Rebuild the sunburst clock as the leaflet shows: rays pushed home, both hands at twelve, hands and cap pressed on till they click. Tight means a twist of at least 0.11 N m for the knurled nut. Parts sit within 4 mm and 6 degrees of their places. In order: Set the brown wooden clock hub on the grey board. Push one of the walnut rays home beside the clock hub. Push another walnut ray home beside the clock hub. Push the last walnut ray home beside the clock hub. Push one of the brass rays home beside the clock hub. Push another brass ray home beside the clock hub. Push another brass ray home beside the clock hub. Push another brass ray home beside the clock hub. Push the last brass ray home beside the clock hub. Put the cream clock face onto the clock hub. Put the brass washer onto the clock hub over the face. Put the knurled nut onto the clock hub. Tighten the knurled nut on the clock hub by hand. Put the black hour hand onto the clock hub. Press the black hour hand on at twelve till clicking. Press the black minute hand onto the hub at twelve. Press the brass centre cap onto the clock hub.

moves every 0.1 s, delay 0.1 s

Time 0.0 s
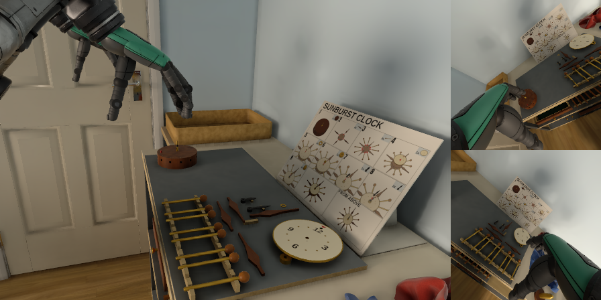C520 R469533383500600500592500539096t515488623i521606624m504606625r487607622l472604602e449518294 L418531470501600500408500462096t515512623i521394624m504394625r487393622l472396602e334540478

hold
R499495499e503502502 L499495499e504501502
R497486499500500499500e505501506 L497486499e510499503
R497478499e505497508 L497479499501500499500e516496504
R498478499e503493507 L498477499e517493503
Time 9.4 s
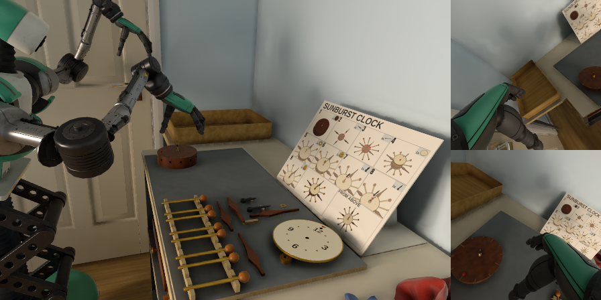C520 R469573494495598516595500530096t515488623i521606624m504606625r487607622l472604602e434557399 L412522582500600500404500471096t515512623i520394624m504400626r488397622l472397603e342540599

Lm502546454r502556453l507563475
Li498500500m502522464r503533451l505546453
Lm501505484r502508471l503518460
Lm501502493l500501479
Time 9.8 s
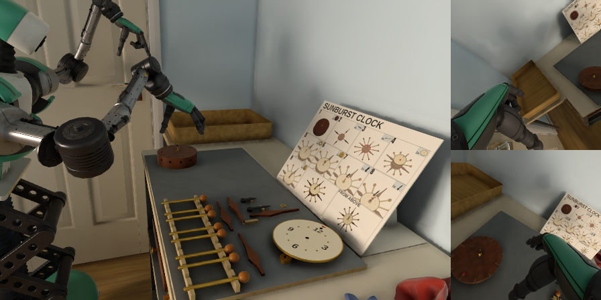C520 R469573494495598516595500530096t515488623i521606624m504606625r487607622l472604602e434557399 L412522582500600500404500471071t515512623i516396624m506456580r490460575l478463572e342540599

Lm500500495l501500496
Rm500499500 Lr500499496l501499496
Ri498500500m500488501r500493501l500499501
Ri496500500m500457488r500467498l502482507 Ll500499498
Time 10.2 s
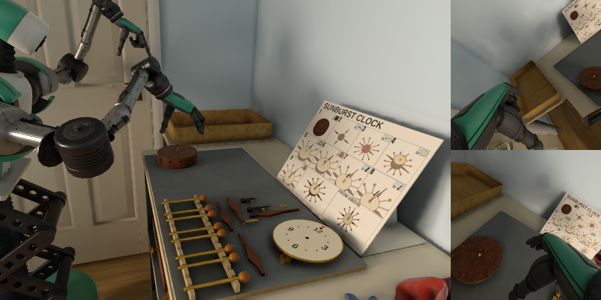C520 R469573494495598516595500530096t515488623i521606624m504606625r487607622l472604602e434557399 L412522582500600500404500471072t515512623i516395624m506456574r490460568l479461561e342540599

Ri495500500m501442464r502438474l505451500
Ri496500500m502454454r502444453l507437475
Rm502478464r503467451l505454452
Rm501495484r502492471l503482460
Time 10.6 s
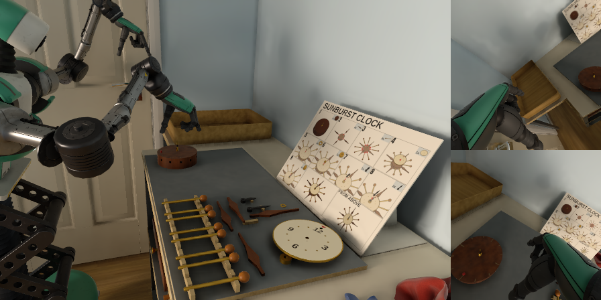C520 R469573494495598516595500530073t515488623i516605624m505546587r490543588l477546593e434557399 L412522582500600500404500471072t515512623i516395624m506456574r490460567l479461560e342540599

Rm501498493
Rm500500495l500502495
R499501501501502500500r500501496l501501496 L502502498499501500500
R496503503503506500500 L508508494498503500500e495500501
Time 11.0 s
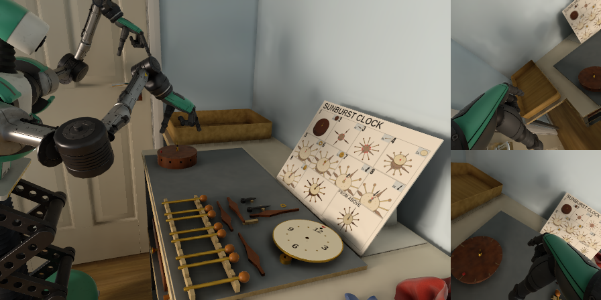C520 R469573494495598517596500529072t515488623i515605624m506544574r490540569l478539561e434557399 L413522582500600499404500472072t515512623i516395624m506456574r490460567l479461560e342540599

R491506506505511501500 L517516487496506499500e495503501
R487509509507517501500 L527525480493510499500e500508501
R484512512510522501500 L534533474491513499500
R482514514511526500500 L539538471490515499500
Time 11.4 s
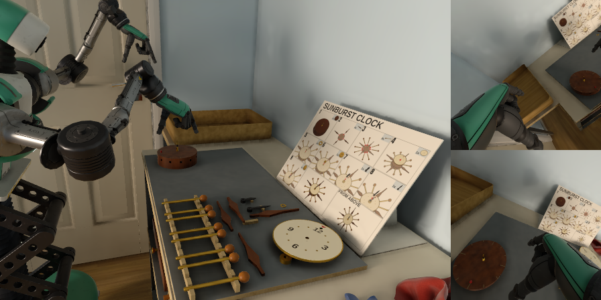C520 R465575497498597525599499512072t515488623i515605624m506544574r490540567l479539560e434559401 L420530576500600493402499482072t515512623i516395624m506456574r490460567l479461560e341541599

R480515515512527500500 L541540469490516498500
R480515515512527498500 L542540469489516498500
R480516514511526497500e500513526 L542540469489516499500
R483517512510525497500e499512526 L543541468489516500500e531524491
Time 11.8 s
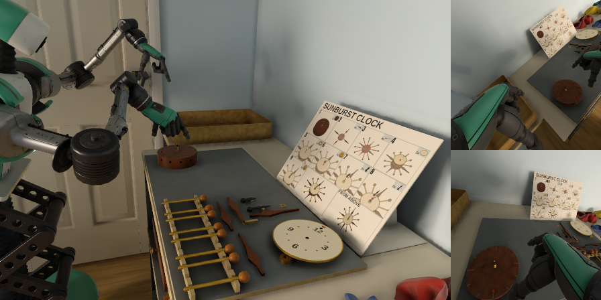C520 R458581503512591540597499474072t515488623i515605624m506544574r490540567l479539560e435565409 L436546562498598478400499504072t515512623i516395624m506456574r490460567l479461560e348548598

R487520509508519498500 L543541468489515501500
R492528506504510499500 L543542468489515502500
R496529503 L543541468489516502500
R498524501 L543541467489516502500
